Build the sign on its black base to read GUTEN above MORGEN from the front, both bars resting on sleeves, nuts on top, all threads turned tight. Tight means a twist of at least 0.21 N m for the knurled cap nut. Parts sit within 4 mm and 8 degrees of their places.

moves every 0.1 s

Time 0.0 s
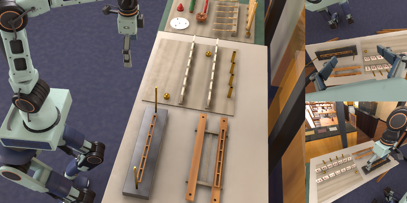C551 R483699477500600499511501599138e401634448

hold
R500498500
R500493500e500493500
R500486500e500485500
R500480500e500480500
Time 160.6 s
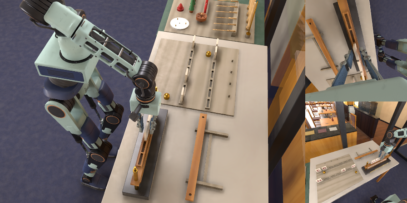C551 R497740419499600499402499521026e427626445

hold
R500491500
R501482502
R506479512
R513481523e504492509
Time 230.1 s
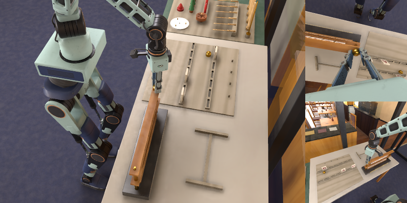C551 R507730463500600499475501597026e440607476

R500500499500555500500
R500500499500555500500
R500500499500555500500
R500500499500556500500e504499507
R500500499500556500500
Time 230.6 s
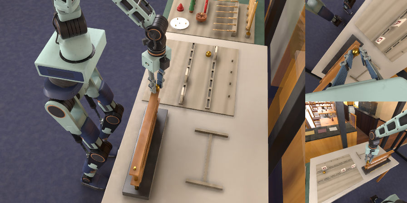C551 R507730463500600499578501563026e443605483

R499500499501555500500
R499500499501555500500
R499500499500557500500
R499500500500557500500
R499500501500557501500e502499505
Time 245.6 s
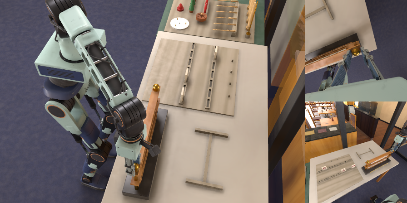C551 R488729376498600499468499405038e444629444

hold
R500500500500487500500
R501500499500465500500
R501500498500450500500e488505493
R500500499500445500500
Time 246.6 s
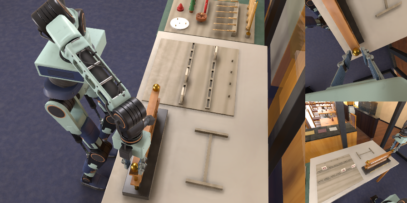C551 R488729375499600499591501459038e435633439

R501500500500444500500
R501500499501444500500
R501500500501445500500e490510492
R501500501500445500500
R500501501500445500500
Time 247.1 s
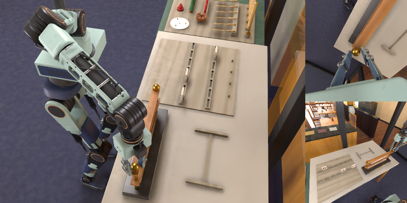C551 R489729375499600499581502559038e429638435

R501501501500444500500e490511493
R501501501500444500500
R500500501500445500500
R500499501500445500500e492511492
R500500501501445500500
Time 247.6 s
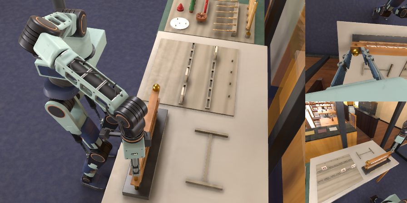C551 R489729376498600499479500598038e424643431

R499501500500445500500
R500500501500445500500e493511494
R500500501500445500500
R499501500500445500500
R499500501500444500500e493511495
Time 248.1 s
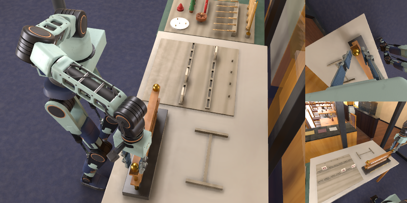C551 R489729376498600499405498531038e420648428

R499500501500445500500
R499500500500445500500
R499501500500456500500e496508496
R500500500500479500500
hold
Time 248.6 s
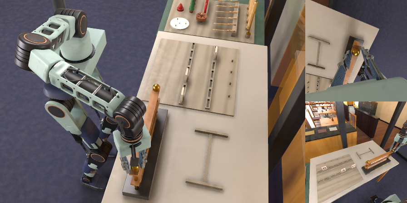C551 R488729376498600499408498462038e417653426

hold
R500500500
R500500500500500500462
hold
R500500500
hold
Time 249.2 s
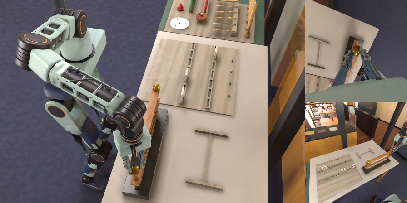C551 R488729376498600499408498461026e417653426

hold
hold
R500500500500513500500
R500500500500535500500e503495502
R501500500500551500500
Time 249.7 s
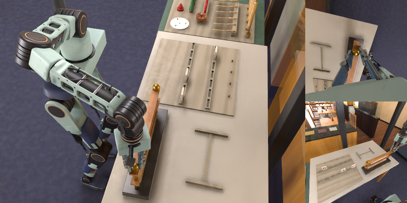C551 R488729376498600499401498484026e418652427

R501500500500556500500
R501500500500555500500e507490504
R501500499500555500500
R500500499500556500500e507491504
R500500499500557501500
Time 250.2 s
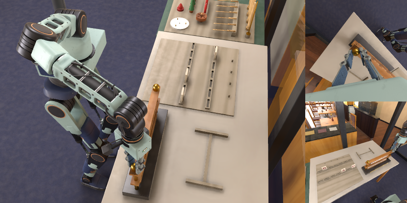C551 R489729376498600499436499577026e422646429

R500500499500557500500
R500500499500556500500e507491505
R499500499500556501500
R499500499500555501500
R499500499500555501500e508492506
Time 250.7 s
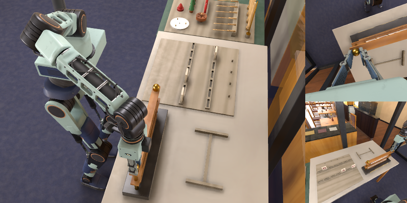C551 R489729375499600500535501594026e426641433

R499500499500556501500
R499500500500556500500
R498500500500556500500e509491507
R498500500500556501500
R498500500500556501500
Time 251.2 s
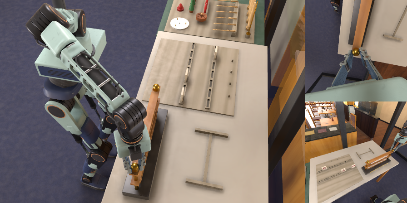C551 R489729375499600499599501516026e431636436

R498500500500555500500e509492507
R498500501500556501500
R499500501500556501500e510493507
R499500501500555501500
R499500501500556501500
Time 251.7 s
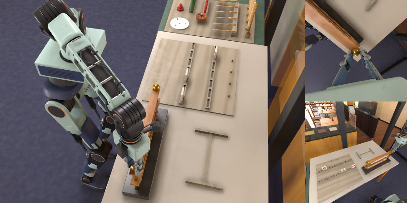C551 R488729375499600499572500430026e437632440

R499500501500557501500e512494508
R499500501500555501500
R500500501500555501500
R500500501500544501500e509497506
R500500500500521501500
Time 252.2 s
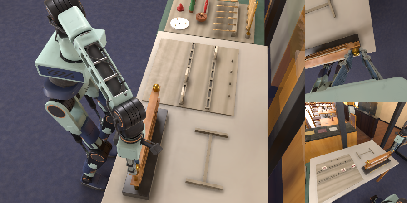C551 R488729376499600499477499403026e443629444

hold
hold
R500500500500500500512
hold
hold
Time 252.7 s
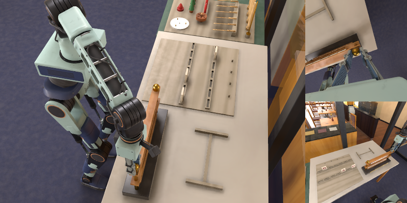C551 R488729376499600499467499406029e443629444

R500500500
R500500500500496500500
R500500500500477500500
R500500500500457500500
R499500499500447500500e487505493
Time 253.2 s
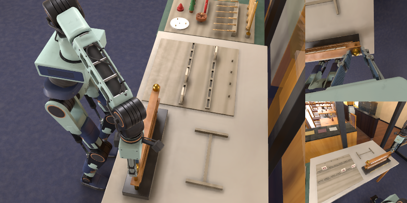C551 R488729375499600499500499400038e442630443

R500500499500445500500
R500500499500444500500
R501500499500445500500
R501500499501444500500e487508490
R501500499501444500500
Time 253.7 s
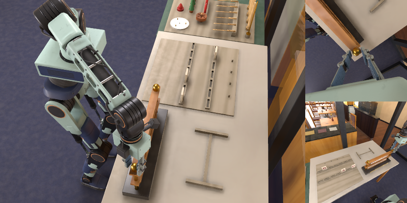C551 R488729375499600499580500440038e435633439

R501501499501444500500
R501500500500444500500e489509492
R501500500500444500500
R500500500500444500500
R501501501501445500500e490510493
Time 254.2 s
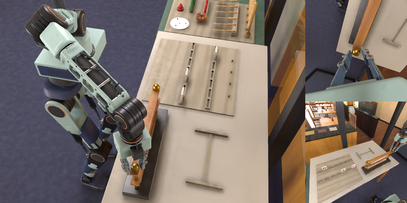C551 R488729375498600499587502549038e430637435

R502500501501445500500
R500500500500444500500
R501500501500445500500e490510493
R500501502500445500500
R500501501501445500500
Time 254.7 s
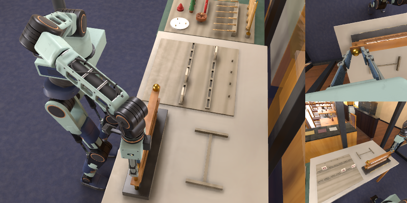C551 R489729375498600499501501600038e424643431

R500500501501444500500e492512494
R500500501500444500500
R499500501500444500500
R499500501500445500500e493511494
R500500500500445500500
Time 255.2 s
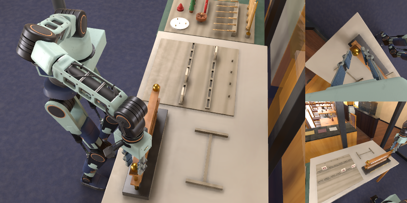C551 R489729376498600499414499551038e420648428

R499501500500445500500
R499500500500444500500e494511495
R499500501501448500500
R499500500501468500500
R500500500500489500500
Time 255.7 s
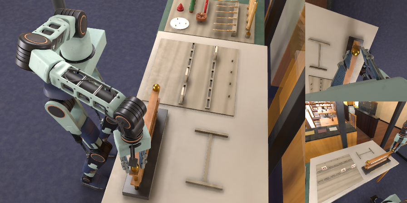C551 R488729376498600499406498467038e418653426

hold
R500500500
R500500500500500500462
R500500500
hold
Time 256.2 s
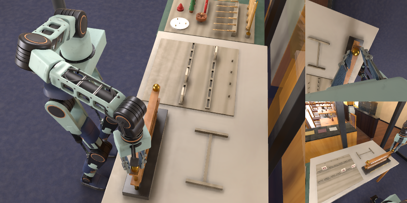C551 R488729376498600499407498463034e418653426

hold
hold
hold
R500500500500504500500
R500500500500523500500e500498501
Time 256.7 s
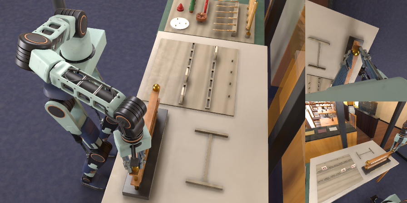C551 R488729376498600499406498465026e418653426

R500500500500544500500
R501500500500553500500
R501500499500555500500e505490505
R500500499500555500500
R500500499500556500500e505490505
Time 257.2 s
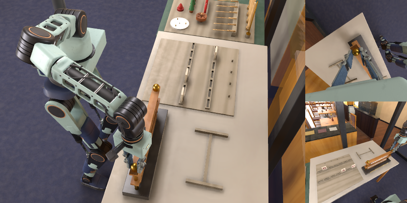C551 R489729376498600500411499546026e420648428

R500500499500556500500
R500500499500556500500
R500500499500555501500e508490506
R499500499500555501500
R499500499500557501500e508491506
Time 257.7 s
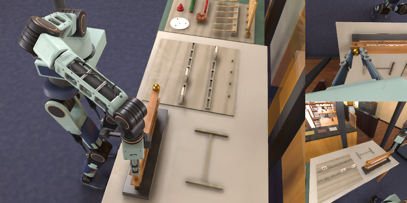C551 R489729375499600499505501600026e424642431

R499500499500556500500
R499500499500555500500
R499500499500556500500e509491507
R498500499500555500500
R498500500500555500500
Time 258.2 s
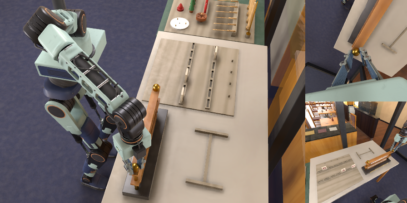C551 R489729375500600499589501546026e429637435

R498500500500556500500e510492506
R498500500501556500500
R498500500501556500500
R499500501500555501500e511492507
R499500501500555501500
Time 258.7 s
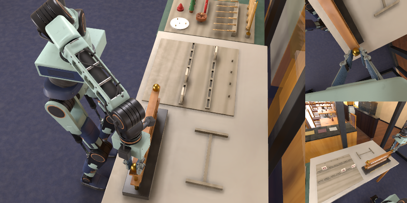C551 R488729375500600499589500455026e435633439

R499500501500556501500
R499500501500555501500e512494508
R499500501500555500500
R499500501500555500500
R500500501500551501500e511497506
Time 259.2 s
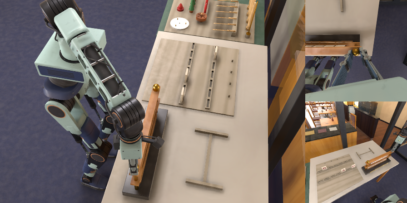C551 R488729375500600499495499400026e441629443

R500500501500532501500
R500500500500511500500
R500500500500502500500
hold
hold
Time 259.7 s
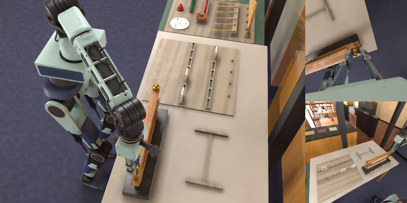C551 R488729376499600499467499406026e443629444

R500500500500500500512
hold
hold
R500500500
R500500500500496500500
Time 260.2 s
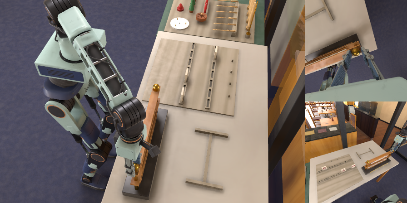C551 R488729376499600499467499406038e443629444

R500500500500477500500
R500500499500456500500
R499500499500446500500
R500500499500444500500e486506492
R500500499500444500500
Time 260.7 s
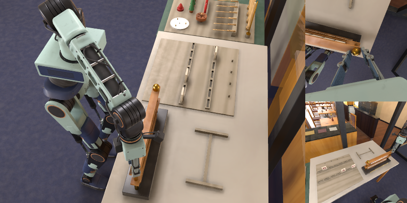C551 R488729375499600499540499408038e438631441

R500500499500444500500
R501500499500445500500e488507492
R501501500500445500500
R501501499500444500500
R502500500500445500500e490509492
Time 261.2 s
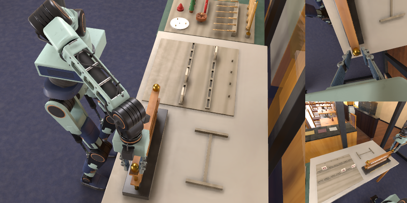C551 R488729375499600499599501489038e432634437

R501500500500444500500
R500500500500445500500
R501500501500445500500e490511491
R501500501500444500500
R501501500500444500500
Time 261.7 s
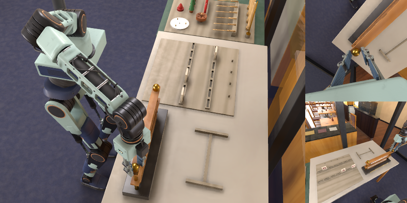C551 R489729375499600499559501580038e426640433

R501500501500445501500e493511493
R501500502500445500500
R499500501500445500500
R499500501500445500500e492511494
R500500501500444500500
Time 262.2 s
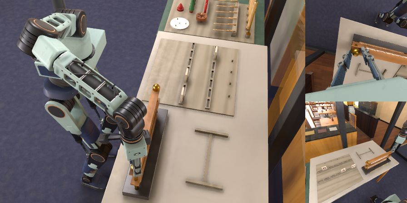C551 R489729375499600499470500595038e422645430

R500501500500445500500
R499501501500445500500e493511494
R499500501500445500500
R499500500500444500500
R500500500500444500500e494512495
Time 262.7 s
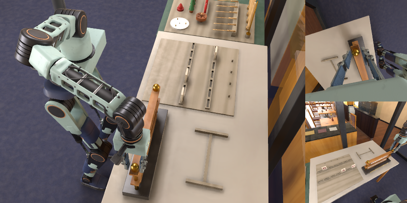C551 R488730376498600499401499512038e419651427

R499500500500448500500
R499500500500468500500
hold
hold
R500500500500500500500
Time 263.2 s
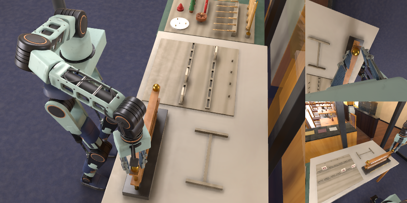C551 R488730376498600499407498463038e417653426

hold
hold
R500500500500500500462
hold
hold
hold
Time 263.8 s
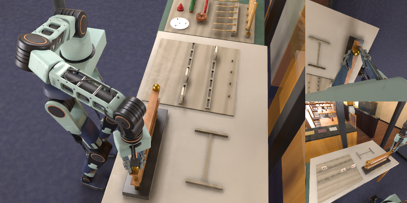C551 R488730376498600499407498463027e417653426

R500500500500504500500
R500500500499524500500e501497501
R500500500499545500500
R501500499500554500500
R500500499500555500500e507490504
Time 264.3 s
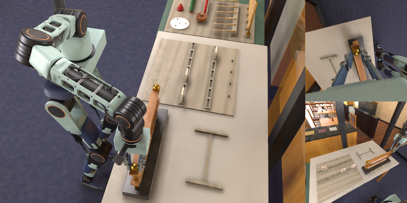C551 R489730376498600499401499517026e419650427

R500500499500556500500
R500500499500556500500
R500500499500556500500e507490505
R500500499500556501500
R499500499500556501500
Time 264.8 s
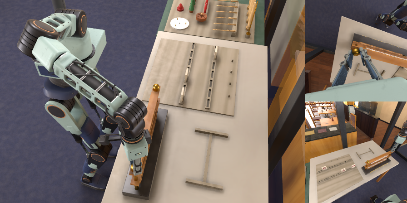C551 R489730375499600499475500597026e422645430

R499500499500555500500e507490506
R499500499500555500500
R499500499500556500500e508491506
R498500499500556500500
R498500499500556500500
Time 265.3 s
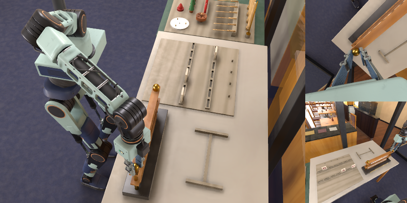C551 R489730375499600499571501570026e427639434

R498500499500556500500e509492506
R498500500500555500500
R498500500500556500500
R498500500500555500500e510492507
R498500500500555500500
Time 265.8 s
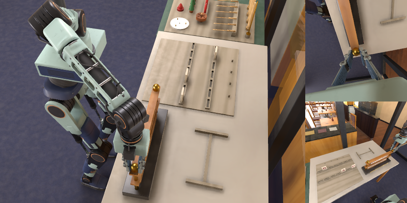C551 R488729375499600499597501474026e432635437

R498500501500556500500
R498500501500556500500e510493507
R499500501500556500500
R499500501500555500500
R499500501500556500500e511494507
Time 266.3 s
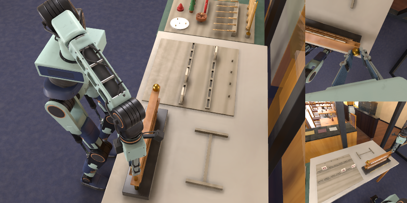C551 R488729375499600499525499403026e439631442

R499500501500555500500
R500500501500551500500
R500500500500532501500
R500500500500512501500
hold
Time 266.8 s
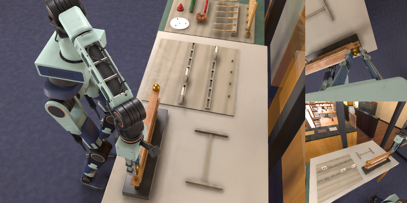C551 R488729376499600499466499406026e443629444

hold
R499500500500499500512
hold
hold
R501500500
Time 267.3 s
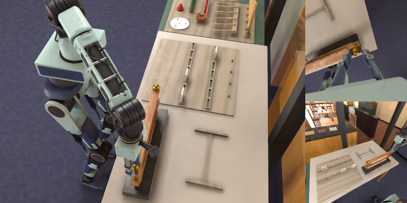C551 R488729376499600499466499406038e443629444

R501500500499496500500
R500500499500478500500e493502496
R500500499500457500500
R500500499500447500500
R501500500500445500500e487506492
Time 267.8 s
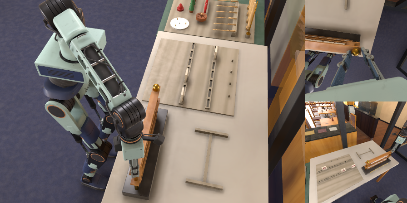C551 R488729375499600498529499404038e440630442

R501500499500444500500
R499501498500444500500
R501500499500444500500e488507492
R501500500500445501500
R501500500500446501500
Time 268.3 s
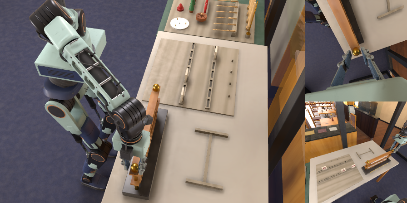C551 R488730375499600498594500467038e433634438

R501500500500445500500e489510491
R501500500501444500500
R500500500501444500500
R502500501500445500500e490509492
R501500501500444500500
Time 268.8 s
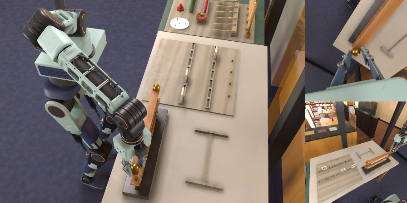C551 R489730375499600499569501572038e428639434

R500501501500445500500
R500501501500445500500e491511493
R501500501500445500500
R500500500500444500500
R500500501500444500500e492511494
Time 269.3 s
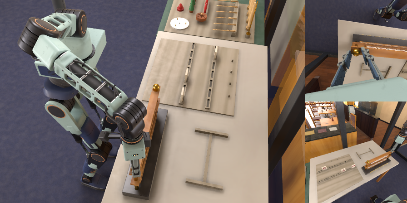C551 R489730375499600499472500596038e423644431

R500500502500445501500
R499500501500445500500e492511494
R500500501500445500500
R499501500500444500500e493511495
R499501501500444500500
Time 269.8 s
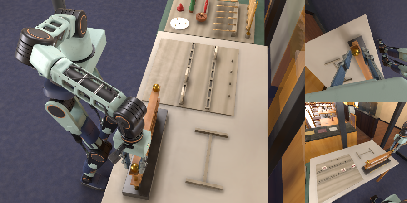C551 R488730376498600499403499524038e419650428

R499500500500445500500e493511495
R499500500500449500500
R499500500500468500500
R500500500500488500500
hold
